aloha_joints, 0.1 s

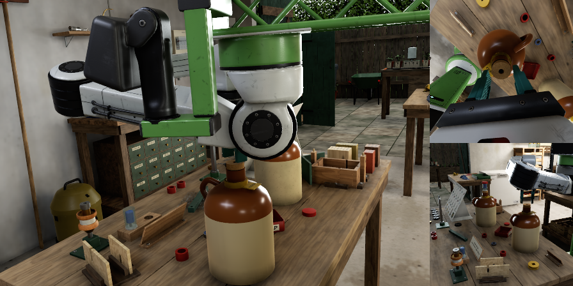R joints -5 100 71 142 -111 -93 -1, 426 -197 305, 0 0 -100, 66 -75 0, 49. Torso joints 379. Base. Camera 251 664 551, 24 -94 -24, -97 -23 -8
[-0.081, 1.750, 1.244, 2.478, -1.935, -1.624, -0.023, 0.53, 0.379, 0.000, 0.000, 0.000]

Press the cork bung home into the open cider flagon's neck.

[-0.081, 1.750, 1.245, 2.478, -1.935, -1.624, -0.023, 0.16, 0.379, 0.000, 0.000, 0.000]
